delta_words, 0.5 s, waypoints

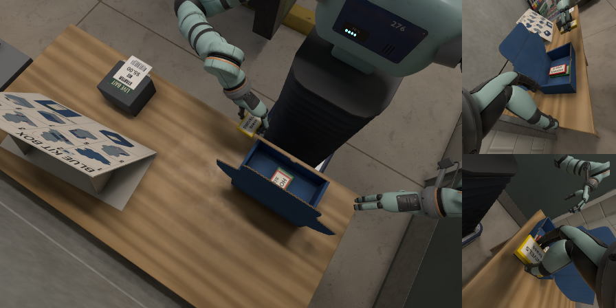R 81 742 326, -7 99 -11, 84 0 -54, 43, tips 12 14 104, 18 71 108, 4 69 106. L 366 709 111, -7 99 12, 99 6 12, 69, tips 12 3 104, 17 -77 106, 3 -81 105. Base. Camera 1732, 4 95 30, 100 -4 0

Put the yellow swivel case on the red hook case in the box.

R right 58 down 14 near 108 tipaway 0 close 15t501516497i500499500m500485497 L left 53 up 33 near 44 tipaway 15 ccw 28 tipleft 7 close 28t500486500i500508499m500512500 B500500500
